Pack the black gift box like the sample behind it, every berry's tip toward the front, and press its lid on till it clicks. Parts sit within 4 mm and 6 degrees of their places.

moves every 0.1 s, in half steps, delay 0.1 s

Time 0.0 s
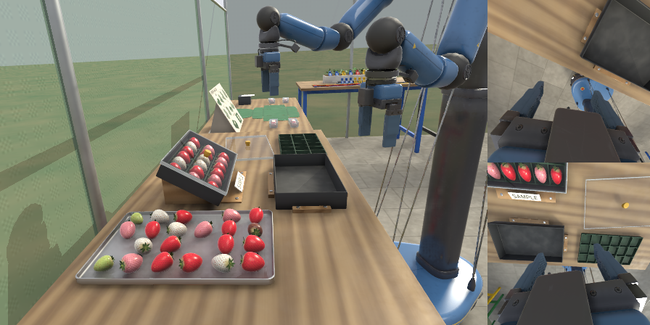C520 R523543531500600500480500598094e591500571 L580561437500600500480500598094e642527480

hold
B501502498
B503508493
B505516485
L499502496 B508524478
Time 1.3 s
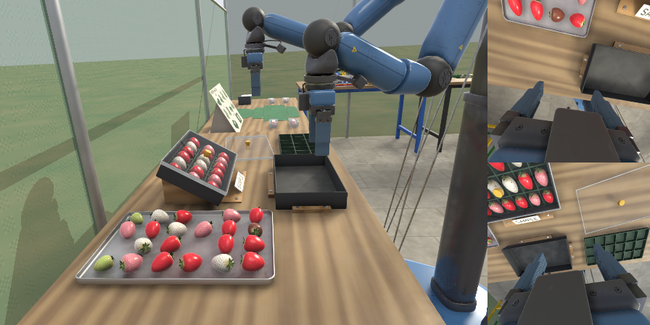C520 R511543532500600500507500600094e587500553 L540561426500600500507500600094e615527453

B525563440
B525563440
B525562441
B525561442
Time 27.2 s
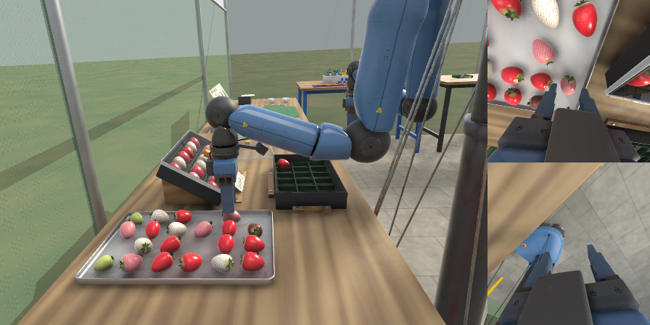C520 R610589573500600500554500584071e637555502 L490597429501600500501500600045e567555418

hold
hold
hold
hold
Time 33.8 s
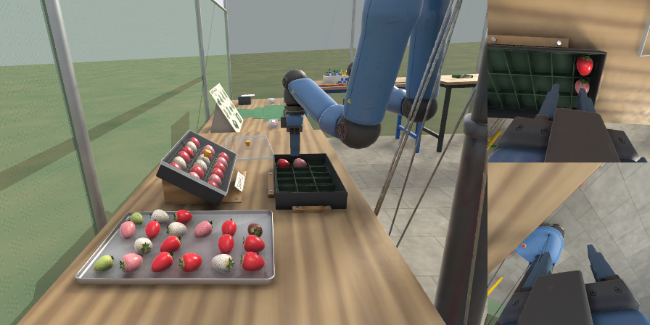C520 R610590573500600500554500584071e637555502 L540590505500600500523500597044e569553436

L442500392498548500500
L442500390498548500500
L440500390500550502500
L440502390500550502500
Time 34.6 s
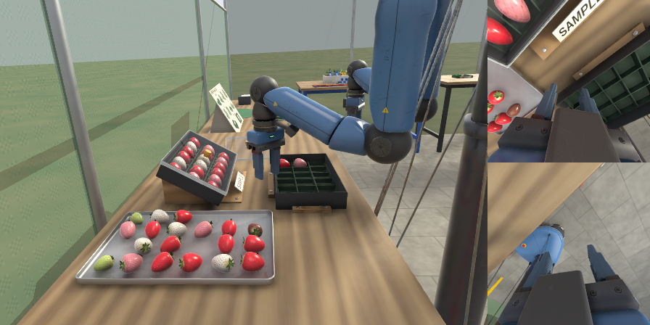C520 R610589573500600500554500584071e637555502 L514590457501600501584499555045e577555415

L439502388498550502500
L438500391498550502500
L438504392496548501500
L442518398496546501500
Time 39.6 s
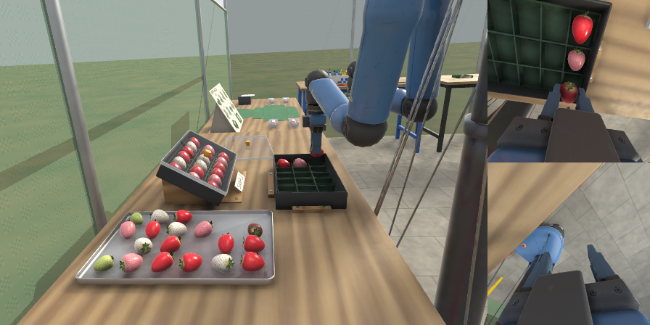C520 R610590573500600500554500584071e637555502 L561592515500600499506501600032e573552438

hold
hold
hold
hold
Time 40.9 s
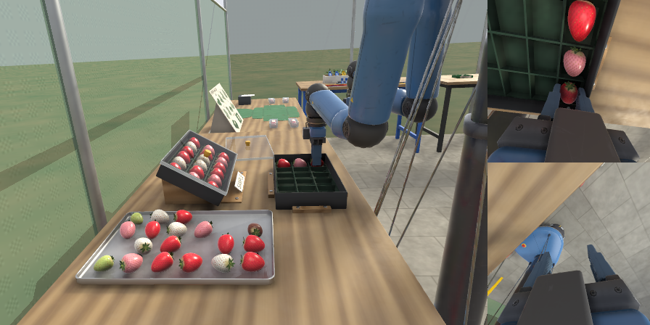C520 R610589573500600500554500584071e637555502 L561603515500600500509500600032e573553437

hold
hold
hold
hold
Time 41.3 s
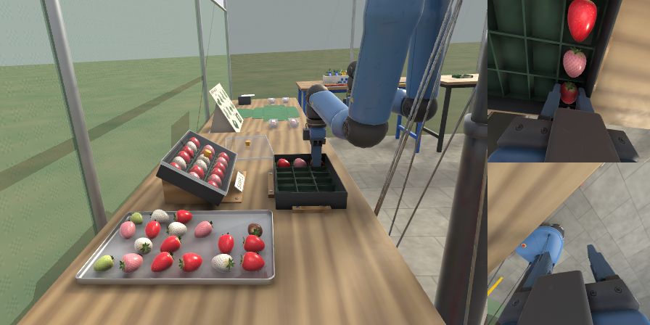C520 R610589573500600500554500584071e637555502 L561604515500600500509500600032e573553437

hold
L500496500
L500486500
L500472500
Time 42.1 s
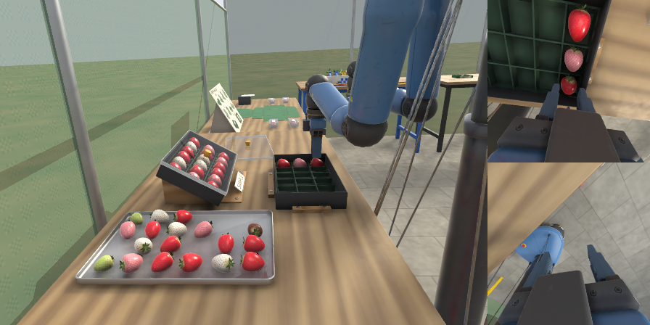C520 R610589573500600500554500584071e637555502 L561594515500600500509500600036e573552438

L454488446
L435496426500502500500
L426500413500504500500
L423502408498504500500
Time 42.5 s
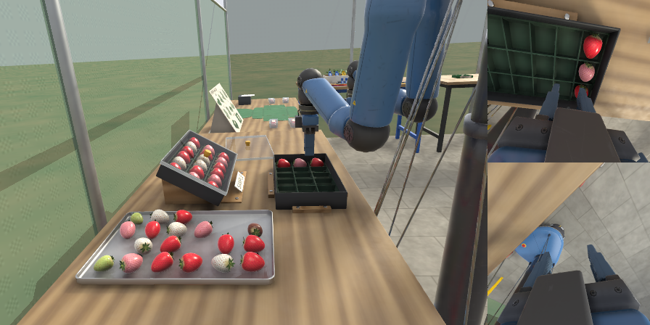C520 R610590573500600500554500584071e637555502 L551590504500600500510500599037e572554430

L420502404498504500500
L422500404
L424500404498502502500
L424500404498504502500
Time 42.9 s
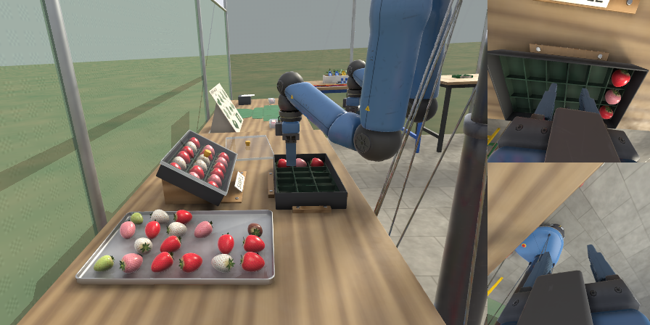C520 R610589573500600500554500584071e637555502 L534590483501600500513499599045e575555419

L424500402
L426500401498504500500
L426502401498504500500
L426502401498504502500
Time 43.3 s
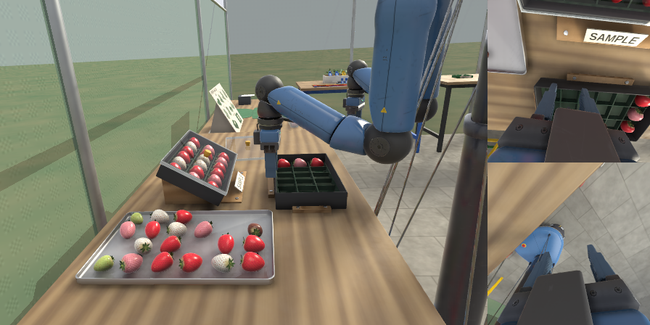C520 R610589573500600500554500584071e637555502 L517590461501600500516499599045e578555415

L424500402498504502500
L419500407
L406500422498504500500
L393500439
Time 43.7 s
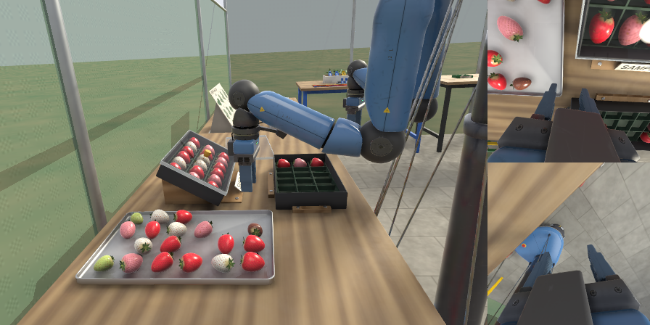C520 R610589573500600500554500584071e637555502 L503590443500600501518499598045e573555417

L383500461498504502500
L377500481498504502500
L374500494
L375502500498504502500
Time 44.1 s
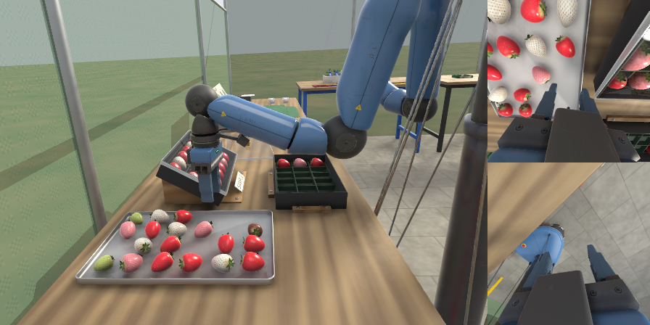C520 R610589573500600500554500584071e637555502 L476591431500600500521500598045e552552420

L384514504
L397526506500502502500
L425528504500502500500
L455522501
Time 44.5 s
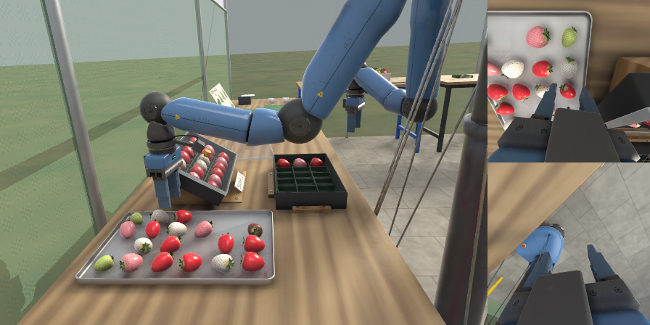C520 R610589573500600500554500584071e637555502 L451594431501600500523500597045e530542422

L480512502
L494502501
hold
L500498500500500502500
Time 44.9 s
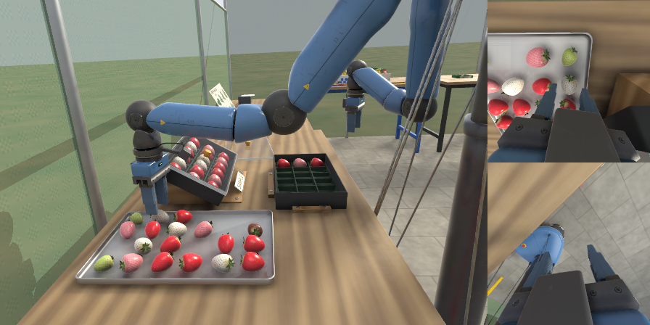C520 R610589573500600500554500584071e637555502 L445597431501600500524500597045e524538422

hold
hold
hold
hold
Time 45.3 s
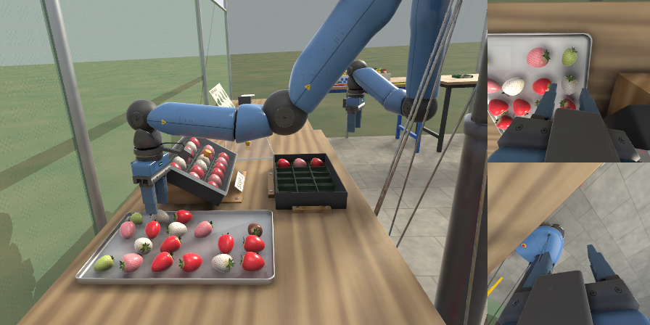C520 R610589573500600500554500584071e637555502 L445597431500600500524500597045e524539422

L500512500
L498526500500498500500
L498530500
L498526500
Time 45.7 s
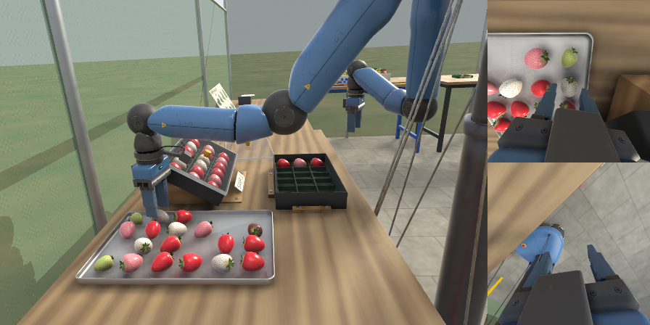C520 R610589573500600500554500584071e637555502 L445600431500600500523500597045e524538422

L500518500
L500510500500500500485
L500504500
hold
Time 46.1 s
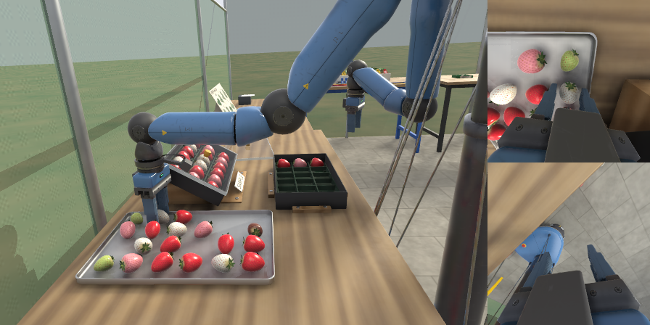C520 R610589573500600500554500584071e637555502 L444605431500600500523500597045e523538422

hold
hold
hold
L502498500
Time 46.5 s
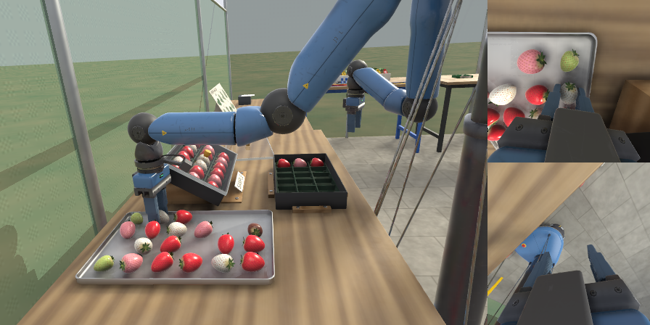C520 R610589573500600500554500584071e637555502 L444605431500600500523500597032e523538422

L502486500
L502470500
L506448501
L520434500500498500500
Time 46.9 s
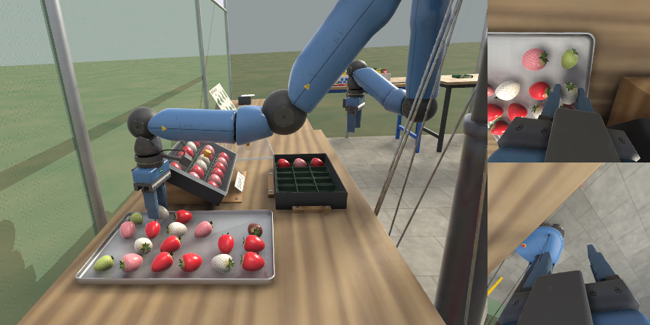C520 R610589573501600500554500584071e637555502 L445600431500600500523500597032e524538422

L549444500
L579464497500498500500
L608484498500496500500
L626496498500494498500
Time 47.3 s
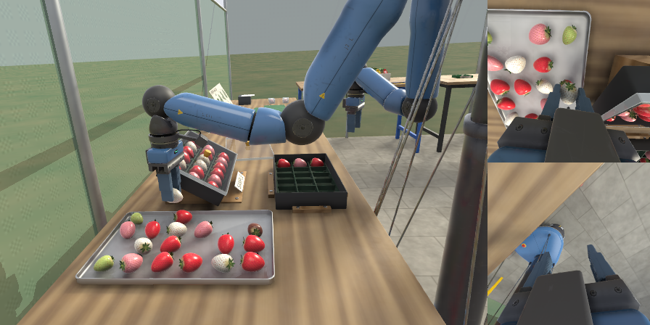C520 R610590573501600500554500584071e637555502 L458589431499600500521500598032e533544421

L631502501500494498500
L630502507500494498500
L625504529500496498500
L616506553500496498500
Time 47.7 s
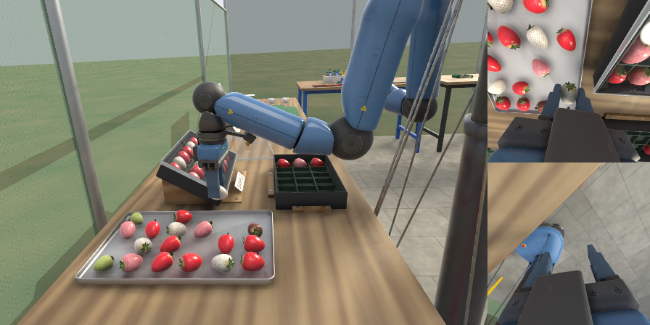C520 R610589573500600500554500584071e637555502 L486589432499600500517500599032e559553419

L595506580500494500500
L575504603502494500500
L561502616502496498500
L556502619502496498500
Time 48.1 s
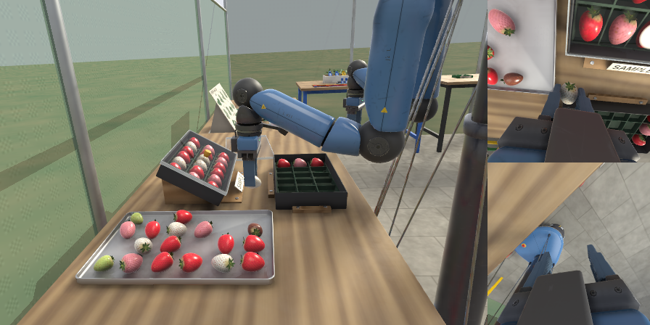C520 R610589573500600500554500584071e637555502 L506590451499600500513500599032e574555417

L554500621502494498500
L556498621502494500500
L558498621502496500500
L558498619502496500500
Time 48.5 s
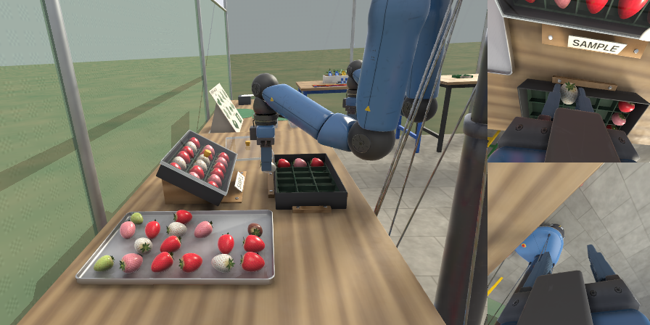C520 R610589573501600500554500584071e637555502 L518590477499600500510501600032e571555421

L555504613502494500500
L550510602
L538514574502498498500
L524514544502498498500
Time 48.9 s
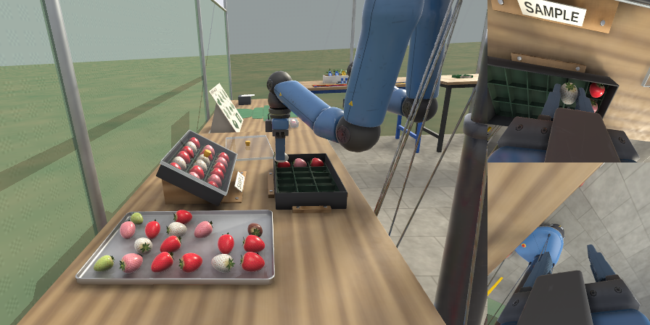C520 R610590573501600500554500584071e637555502 L529591500499600500507500600032e567553432

L511510522
hold
L500500500500500500500
hold
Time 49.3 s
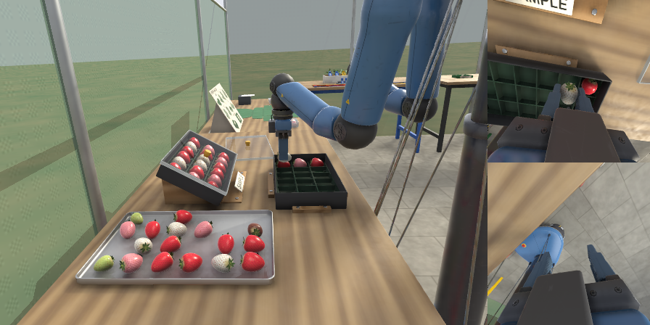C520 R610589573500600500554500584071e637555502 L531593504500600500506500600032e567553435

hold
hold
hold
hold
L500516500
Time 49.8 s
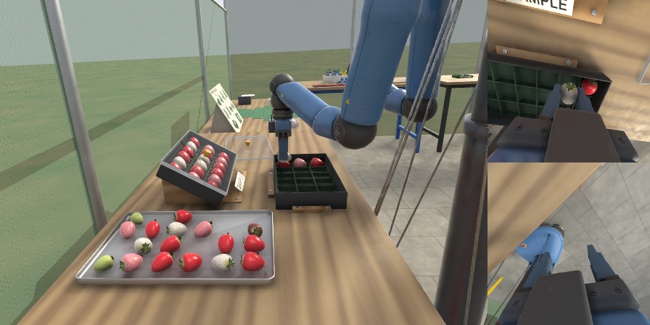C520 R610590573500600500554500584071e637555502 L531593504500600500506500600032e567553435

L500534500
L500540500
L500536500
L500528500
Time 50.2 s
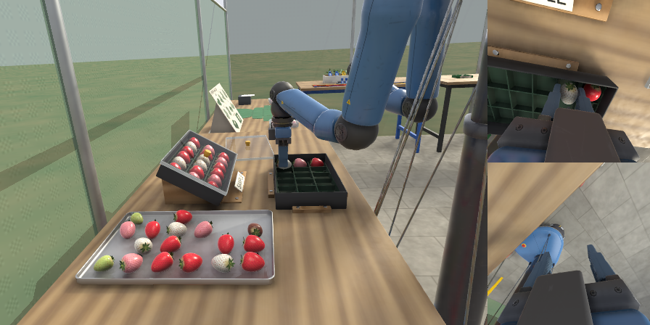C520 R610589573500600500554500584071e637555502 L531600504500600500506500600032e567553434

L500518500
L500508500
L500502500500500500504
L500500500
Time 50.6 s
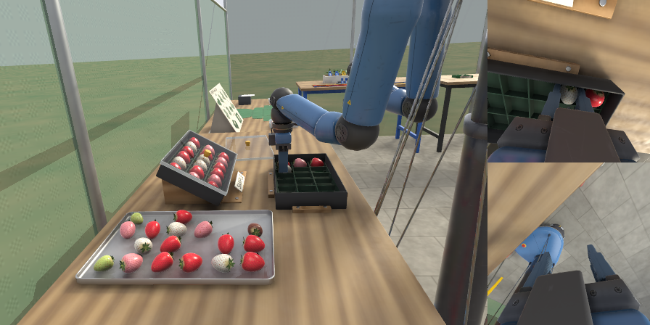C520 R610589573500600500554500584071e637555502 L531603504500600500506500600032e567553434

hold
hold
L500498500
L500486500
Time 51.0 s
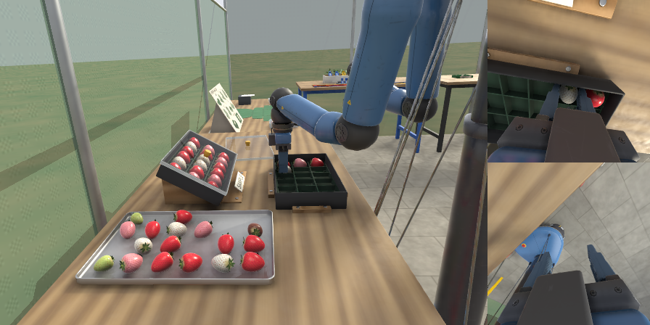C520 R610589573500600500554500584071e637555502 L531604504500600500506500600036e567553434

L500472500
L499458496
L496450491
L488464472500496500500
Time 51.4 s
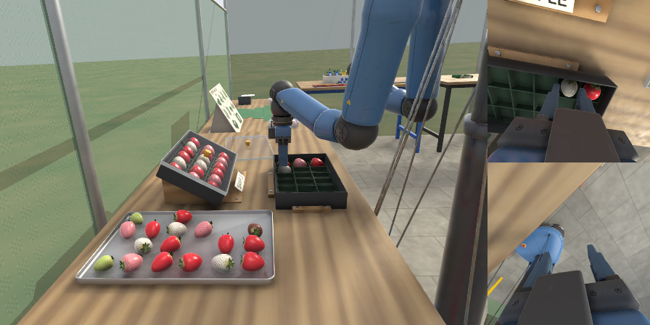C520 R610590573500600500554500584071e637555502 L531596504500600500506500600036e567553434

L477482448500490500509
L463494422500486500500
L454498401500484500500
L450500390500482500500
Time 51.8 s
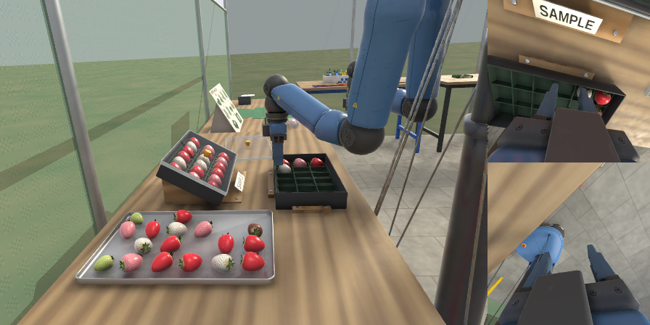C520 R610590573500600500554500584071e637555502 L525592490500600500498500600045e568554428

L452502388498482500500
L452502388498482500500
L454500387498480500500
L453500385498480500500
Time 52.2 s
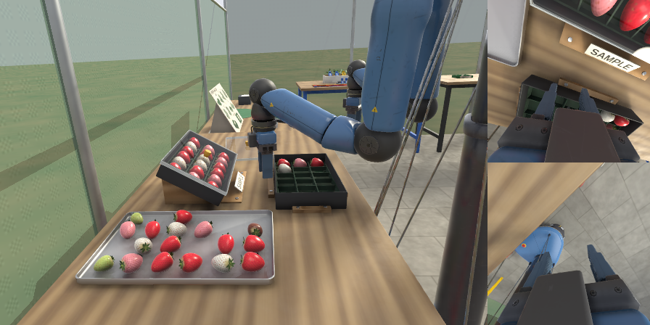C520 R610589573500600500554500584071e637555502 L514593465501600501484500599045e573555419

L454500387498482502500
L448500388498482502500
L439500394498480500500
L420500413498480500500
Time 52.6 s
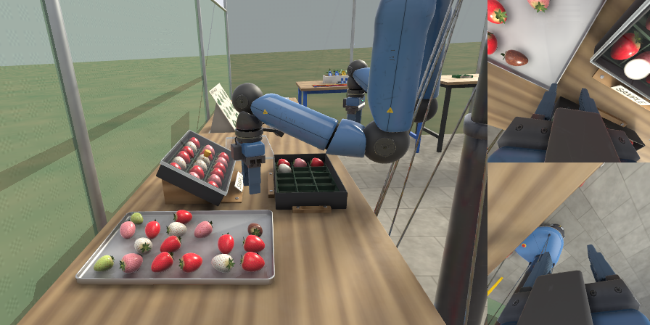C520 R610589573500600500554500584071e637555502 L503592441500600501469499595045e576555416

L402502435498482500500
L386502463498482500500
L378502485498482500500
L384508500498482500500
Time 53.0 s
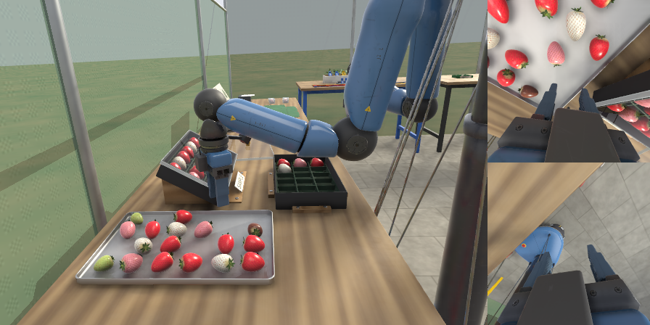C520 R610589573500600500554500584071e637555502 L481593429501600500456500590045e560554418

L399516507498484502500
L428518507500488502500
L457516507500494502500
L478510505
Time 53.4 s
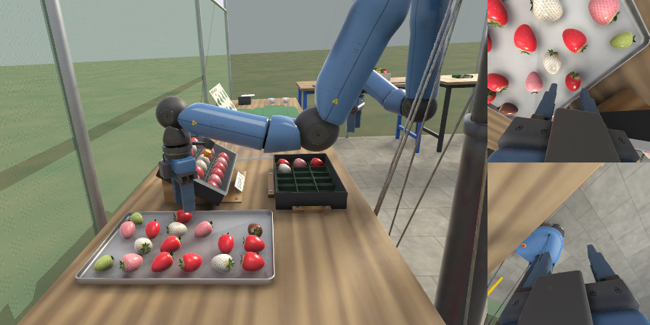C520 R610589573501600500554500584071e637555502 L462597429501600500447500585045e541548420

hold
hold
hold
hold
hold
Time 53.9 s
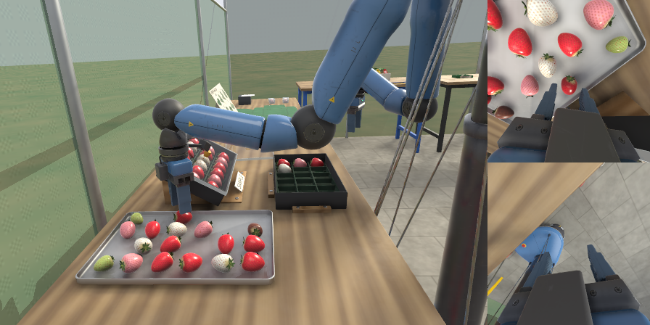C520 R610589573500600500554500584071e637555502 L460597430500600500447500584045e539547421

hold
L500512500500496500500
L500526500
L500530500500498500500
L500528500
